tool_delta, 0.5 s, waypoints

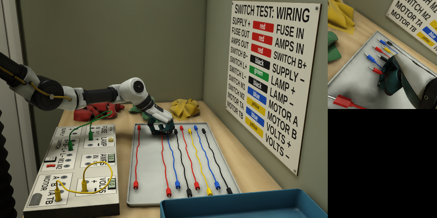R -6 503 1203, 0 100 9, 100 0 4, 0, tips 17 36 105, 19 55 107, 6 43 73, -10 40 66, -21 39 59. Base. Camera 503, 0 31 95, 100 0 0

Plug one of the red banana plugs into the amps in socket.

R501499489t501505498i501496498m500500494r500500495l501501496
